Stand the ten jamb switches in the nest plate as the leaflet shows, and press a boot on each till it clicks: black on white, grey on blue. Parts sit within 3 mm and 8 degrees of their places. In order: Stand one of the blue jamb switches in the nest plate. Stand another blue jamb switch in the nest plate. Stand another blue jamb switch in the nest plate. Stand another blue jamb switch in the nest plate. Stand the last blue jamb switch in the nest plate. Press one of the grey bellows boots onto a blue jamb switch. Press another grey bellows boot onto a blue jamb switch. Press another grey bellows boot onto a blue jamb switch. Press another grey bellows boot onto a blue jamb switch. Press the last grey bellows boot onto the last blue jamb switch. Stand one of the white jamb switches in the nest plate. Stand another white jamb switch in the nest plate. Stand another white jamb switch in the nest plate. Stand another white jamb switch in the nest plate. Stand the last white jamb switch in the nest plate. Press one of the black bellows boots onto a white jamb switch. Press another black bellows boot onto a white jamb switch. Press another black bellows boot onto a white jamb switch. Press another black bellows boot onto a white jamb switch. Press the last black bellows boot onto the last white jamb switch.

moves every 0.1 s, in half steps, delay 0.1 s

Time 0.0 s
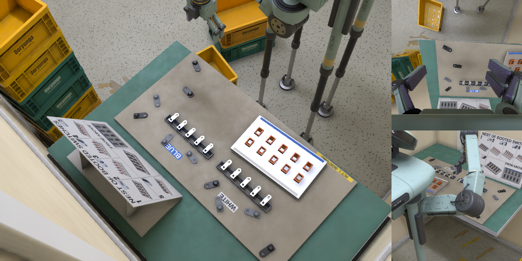C564 R482775478500600500574500432120e495757557

hold
B501502500
B503508500
B506517500
B509525500
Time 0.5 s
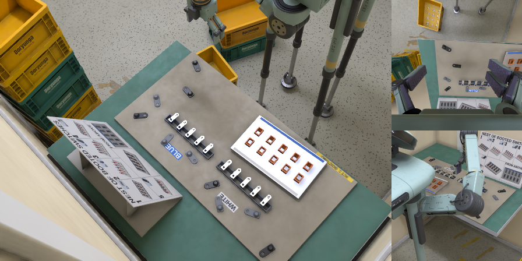C564 R483775477500600500574500432120e495757556

B511531500
B512535500
B513537500
B514538500
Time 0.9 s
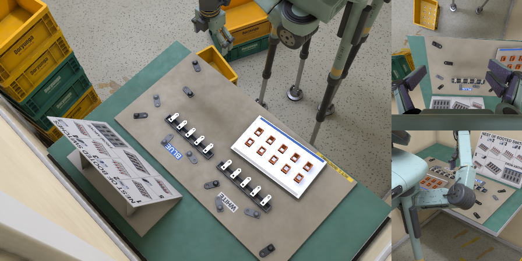C564 R490775464500600500574500432120e502757544

B513536500
B511532500
B510527500
B507520500
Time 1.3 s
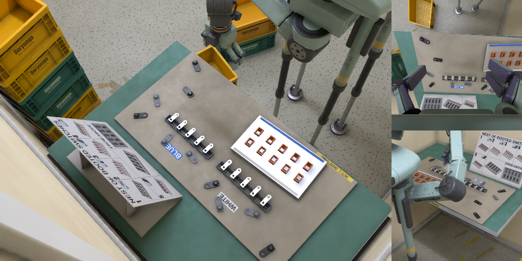C564 R497774449500600500574500432120e509757529

B505512500
hold
hold
R494506494500500500460 B500500500
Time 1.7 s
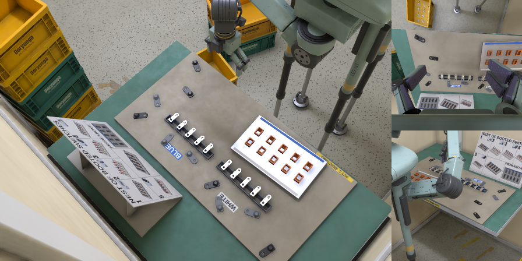C564 R499775445500600500574500432120e512757523

R492514482500500500460
R490522466500500500460
R484530456500502500460
R479540446500502500460
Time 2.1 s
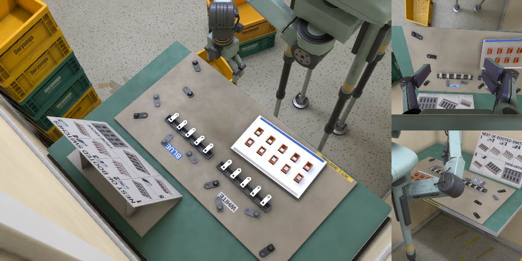C564 R497778440500600500573500432103e510757521

R476548439500502500460e471504462
R473552433499502502460e470504457
R474550431499502502460e469506451
R474550426497500501465e467508446
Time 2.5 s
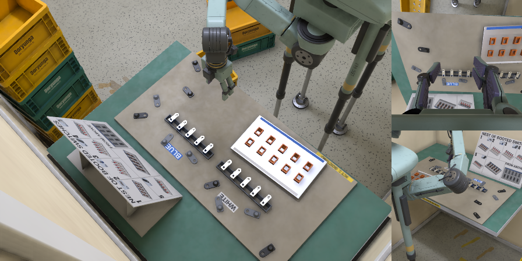C564 R493787429500600501572501431071e503758512

R472550425497500501500
R471550427499502502500
R472552425
R473552428497502501500
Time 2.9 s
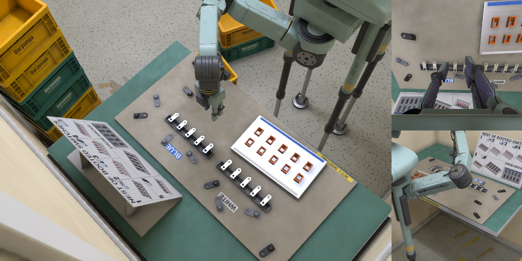C564 R486799411500600501572501430036e496760500

R474552431497502501500
R478558443
R485564451499502502500
R489566468
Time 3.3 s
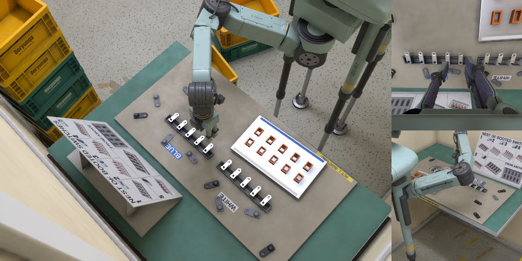C564 R481811398500600501571500430036e491764487

R491558483
R496542495
R499528497
R500516500
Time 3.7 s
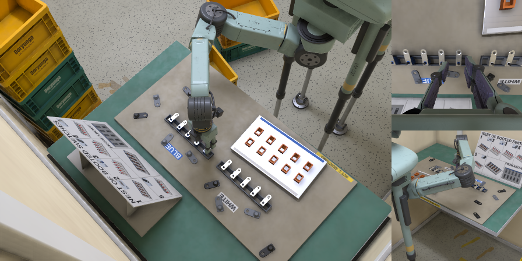C564 R480822394500600501570501429036e488770483

hold
hold
hold
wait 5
R501504498499502502500
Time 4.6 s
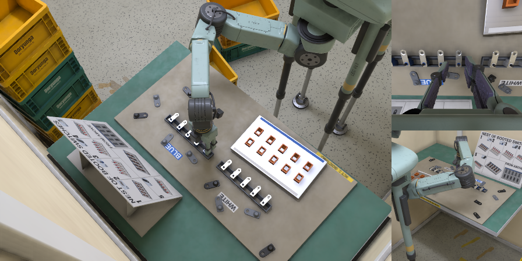C564 R480824394500600500571500429036e488771484

R502508497496502502500
R503514495495502504500
R504518493494500506500
R501522494494500506500
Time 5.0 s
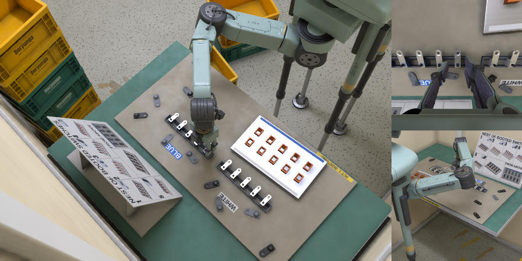C564 R480826393497600498570500428036e488772485

R499522497
R498518499
R498512499499500502500
hold
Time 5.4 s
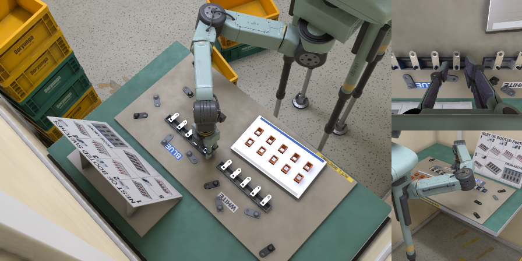C564 R480830393495600496570500428036e488774486

hold
hold
R500500500500500500472
hold
hold
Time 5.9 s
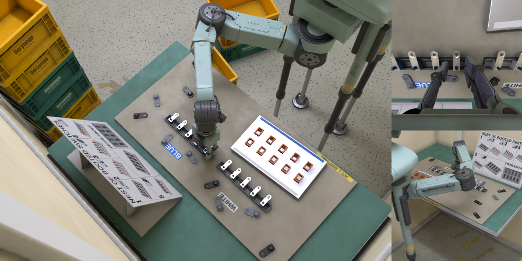C564 R480830393495600495570500428034e488774486

hold
hold
hold
hold
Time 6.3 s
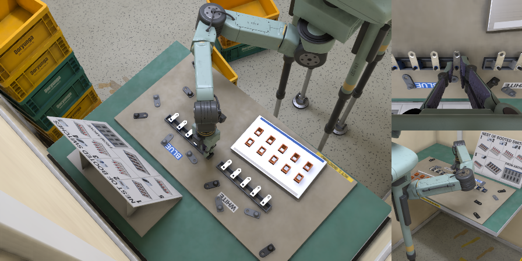C564 R480830393495600495570501428014e488774486

hold
hold
hold
R502490501
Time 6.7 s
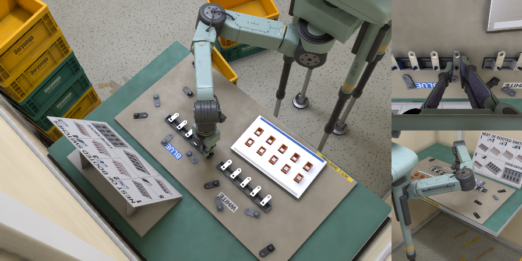C564 R480830393495600495570501428014e488774486

R503478502
R502462504
R504452505501500498500
R524450507501498498500
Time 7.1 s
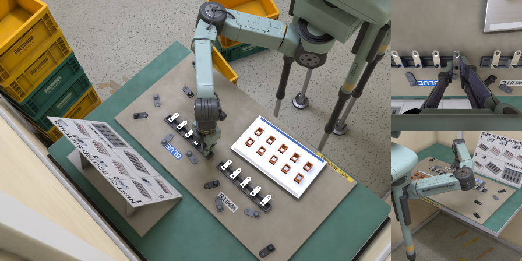C564 R480826393494600495570500428014e488772486

R547458514502496497500
R572474519504496498500e512474514
R583494524504496498500e510480515
R590502525504496498500e507486516
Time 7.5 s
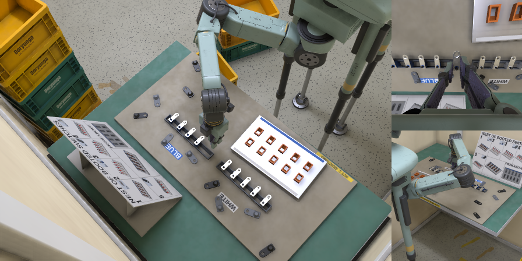C564 R489817396496600496571500430014e490767488

R590500525503496495500
R589502527503496495500
R587502526502496497500
R586504528502496497500
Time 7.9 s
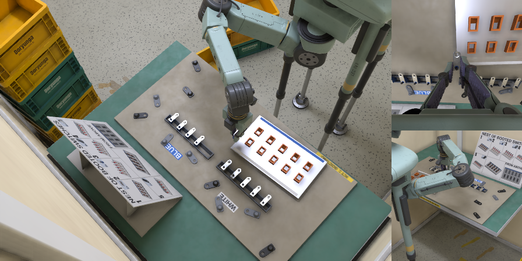C564 R509817401497600498573501432014e492764491

R581504527503496495500
R562514521
R544526512502498497500
R523528504
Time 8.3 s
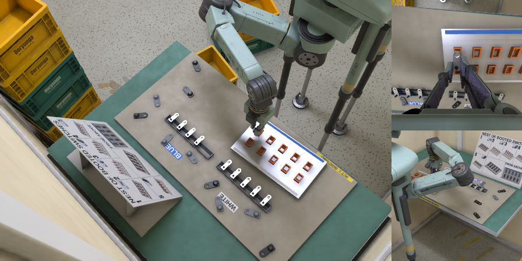C564 R525819407499600500575500434014e492762491

R508522502e499502497
R502514501
hold
hold
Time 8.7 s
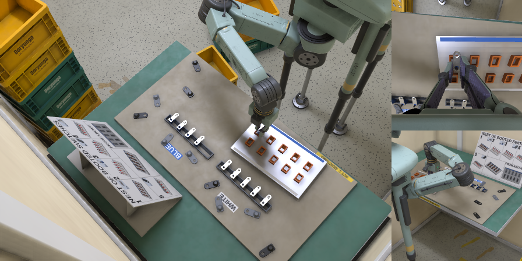C564 R528824407500600500575500434014e492763490

hold
R497500501
R496500502
R495500504
R494500506
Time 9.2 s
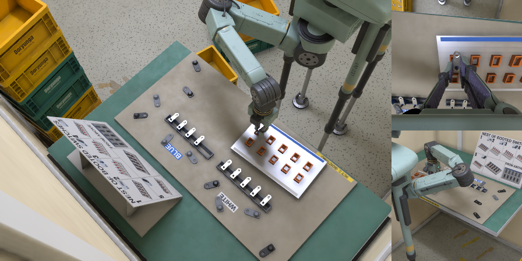C564 R528824408500600500575500434014e492764491

R494500506
R495502504
hold
hold
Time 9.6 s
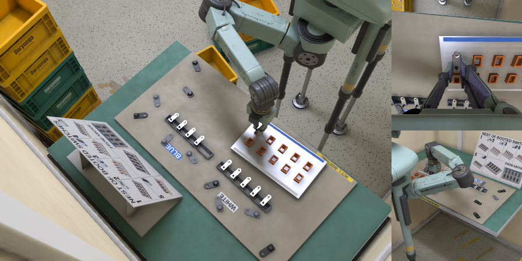C564 R527824409500600500575500434014e492764492

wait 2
R503502499
R503506499
R500510500
R500512500
R500516500
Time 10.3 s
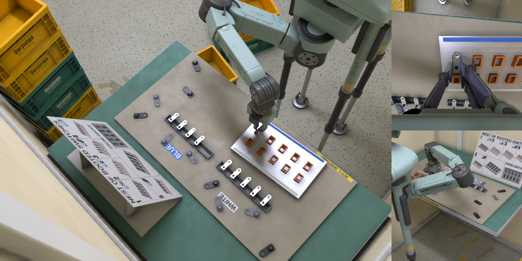C564 R527824409500600500575500434014e492764492

R500518500
R500520500
R498522499
R498522499
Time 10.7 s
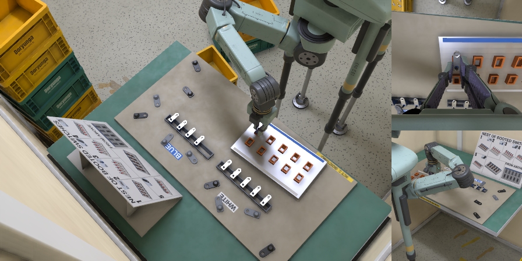C564 R527825409500600500575500434014e492764492

hold
hold
hold
hold
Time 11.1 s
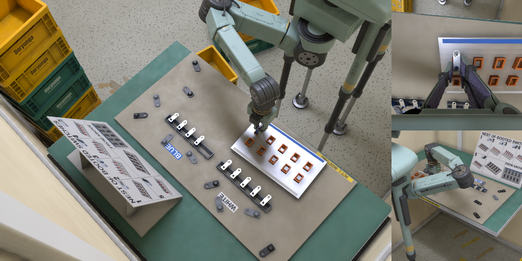C564 R527826409500600500575500434014e492765492

R496510495
R496504495
R498498496
R499492497
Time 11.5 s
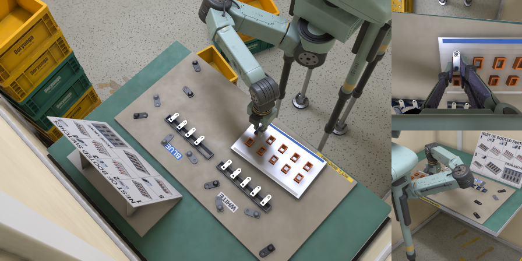C564 R527826409500600500575500434014e492765492

R500488500
R500488500
hold
hold
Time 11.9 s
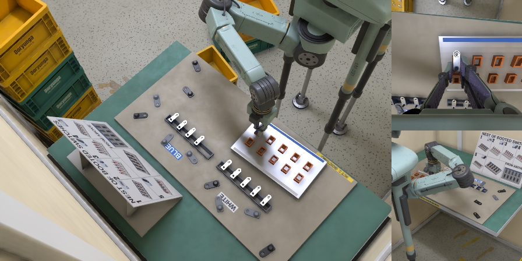C564 R527824409500600500575500434014e492764492

hold
R499502502505500496500
R497502501510500492500
R498504499512500491500
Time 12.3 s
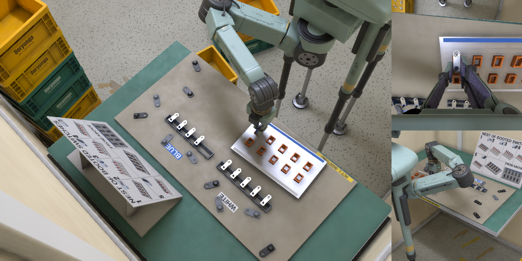C564 R527824409502600502575500434014e492764492

R498504499512502491500
R501504498511500490500
R500504500511500490500
R500504500512500491500
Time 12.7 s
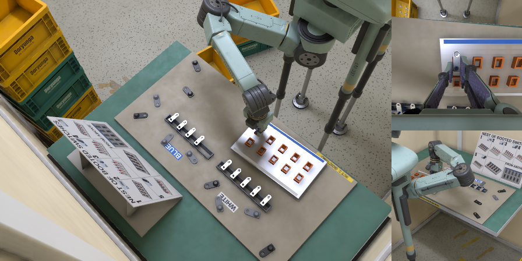C564 R527824408510599511575500434014e490765488

R498502499510500492500
R500502500505500496500
hold
hold
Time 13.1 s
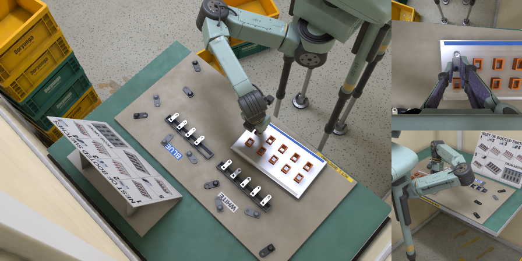C564 R526825409514598516575500434014e489767484

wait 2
R502502501
R502504501
R502506501
R500508500501500498500
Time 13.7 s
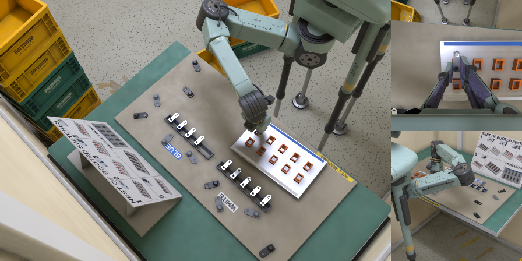C564 R527825409514598516575500434014e489767484

R500506500
R500504500
hold
hold
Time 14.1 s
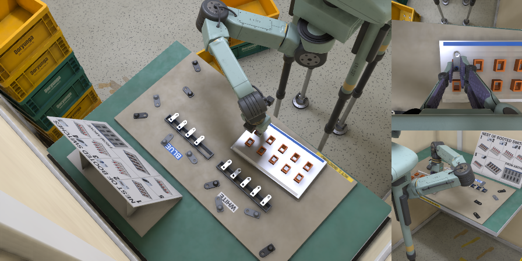C564 R527827409515597517575500434014e489767484

R498500499
hold
R498502499
R500504500
hold
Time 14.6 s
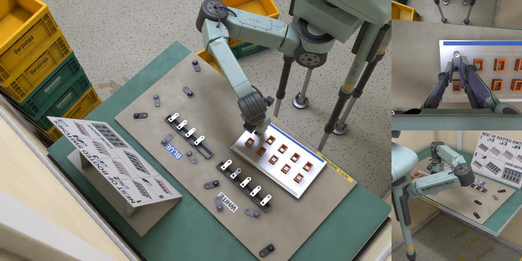C564 R527827408515597517575500434014e489768484

hold
hold
R500500500500500500514
hold
hold
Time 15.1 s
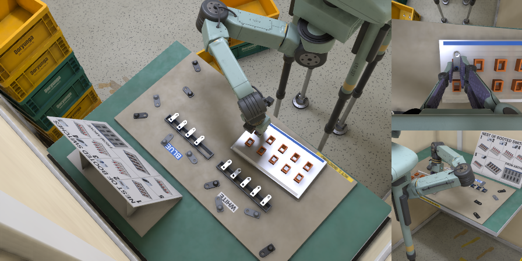C564 R527827408515597517575500434014e489768484

hold
hold
hold
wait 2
R501490498
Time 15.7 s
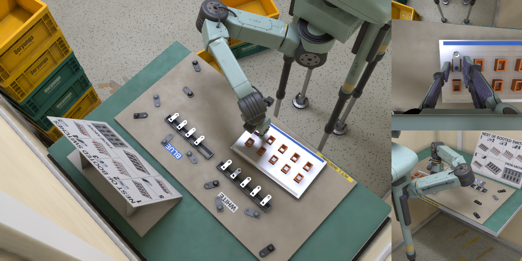C564 R527827408515597517575500434028e489768484

R498478499e506482501
R496464500499500502500
R487456499498502503500
R464466495495502504500
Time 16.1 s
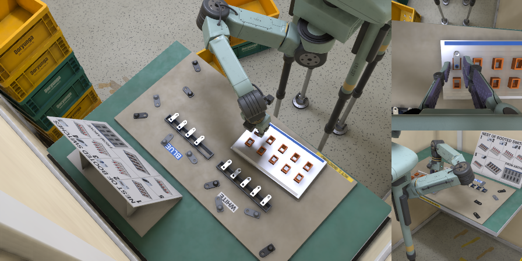C564 R526823408514598516575500434028e490765485

R440482492494502506500
R422494491491504507500
R414498488490504508500
R411502489489502510500
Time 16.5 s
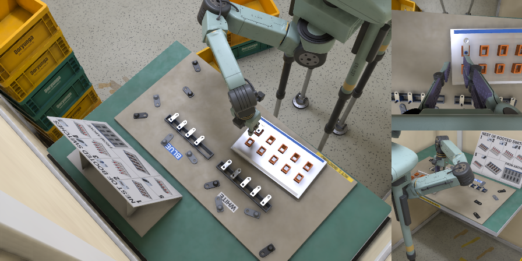C564 R515818407511599512574500432028e491765488

R411502489491502511500
R411500489492504509500e503504511
R411500489492504509500e502502508
R409500488491504511500
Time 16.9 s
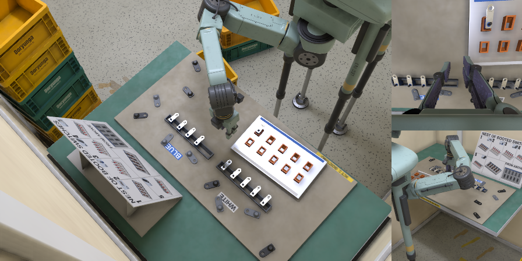C564 R496818405505600505572500431028e491767491

R412504487489502510500
R422518486489502510500
R434532486491502511500
R459544490495502509500
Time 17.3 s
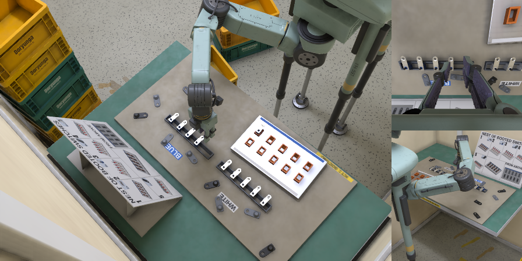C564 R478819402499600498570499429028e490770492

R483550493
R496542495
R497530498499500502500
R498516499
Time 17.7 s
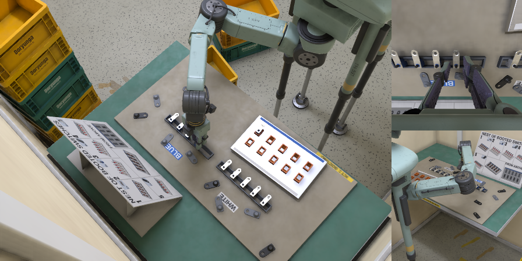C564 R472828401495600496570500428028e489775492

hold
hold
hold
R500500500500500500480
hold
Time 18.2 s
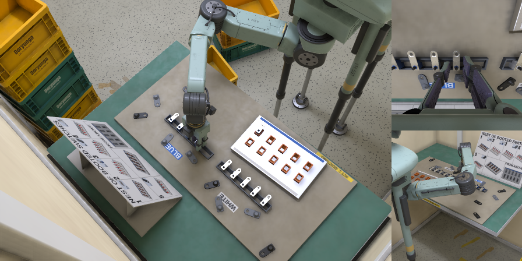C564 R472830400495600496570500428028e489776492

hold
hold
hold
hold
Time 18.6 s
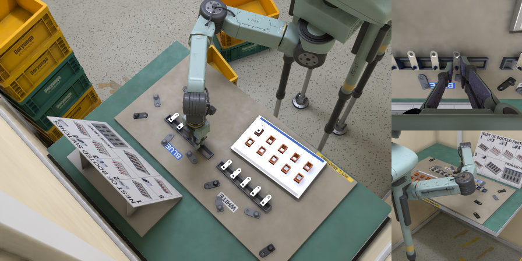C564 R472830400495600496570500428014e489776492

hold
hold
hold
hold
R502490501
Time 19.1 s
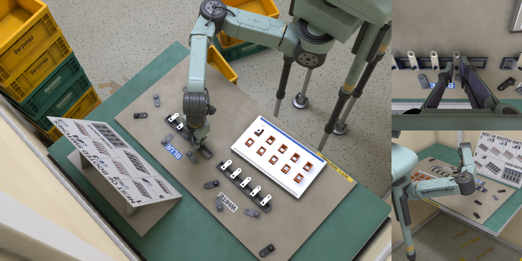C564 R472830400495600496570500428014e489776492

R502478501
R503464502
R508454502
R524448503
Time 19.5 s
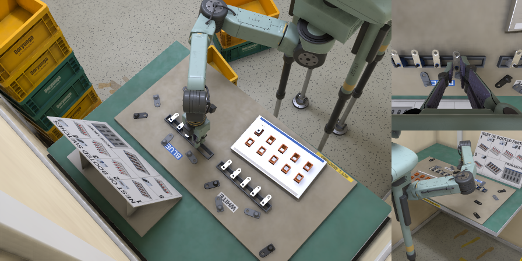C564 R472826401495600496570500428014e489774492

R543452502501498498500
R564468501
R580488499502498497500
R585498497502496497500
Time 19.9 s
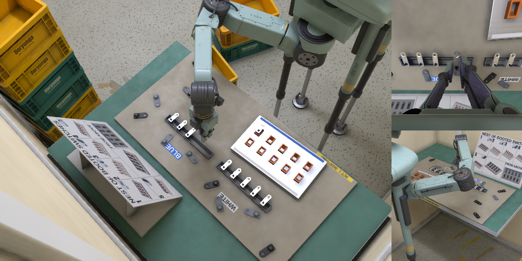C564 R481817401495600496570500429014e491768493

R586500495502496497500
R588500496502498497500
R587498498502498497500
R587498503502498497500
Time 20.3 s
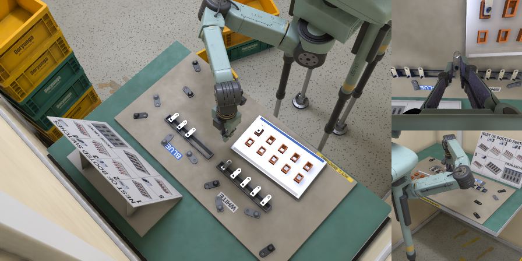C564 R500816400496600497572500430014e491766491

R590498502502496497500e504478481
R591498500502496497500
R589500499503498495500
R586502500502498497500e489510456
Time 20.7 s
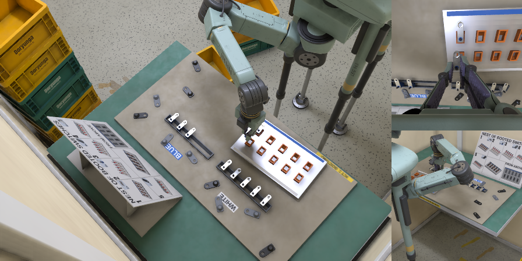C564 R519816401498600498573501432014e492761487

R580504499502498497500e485518451
R556518500502498497500e489514463
R532530501e494510478
R514534499
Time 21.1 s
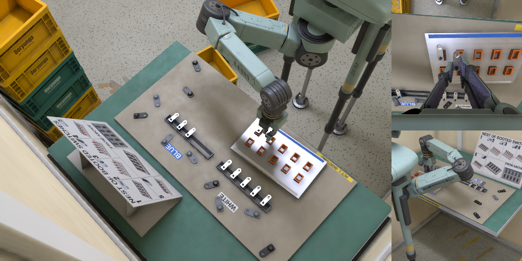C564 R535817400499600500574501433014e490763479

R504528498
R501516498
R500504500
hold
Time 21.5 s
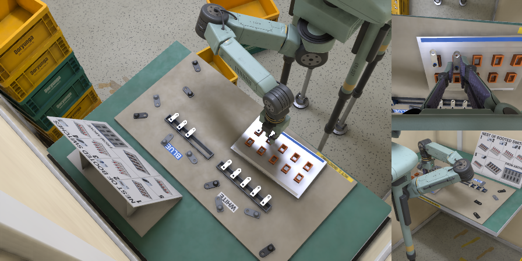C564 R537823400500600500574500433014e489765477

hold
R500502500
R502504501
R501506503
R501506503
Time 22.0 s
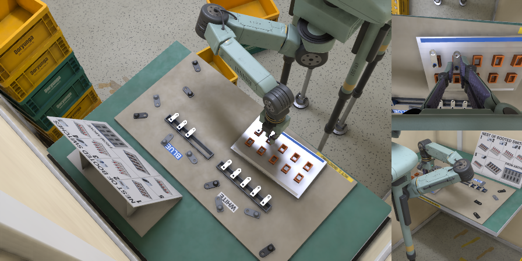C564 R537824400500600500574500433014e489765477

R500506500
R501506498
R500508500
R502508501
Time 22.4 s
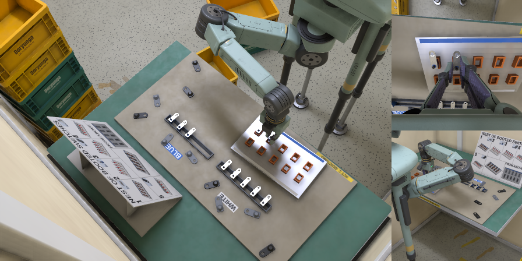C564 R537825400500600500574500433014e489766477

hold
R500502500
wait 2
R498500499
R497502498
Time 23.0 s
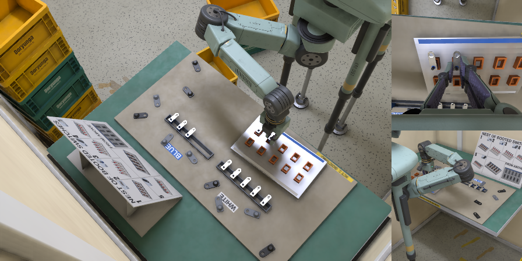C564 R537826401500600500574500433014e489766477

R497504498
R498504499
R500504500
R500506500
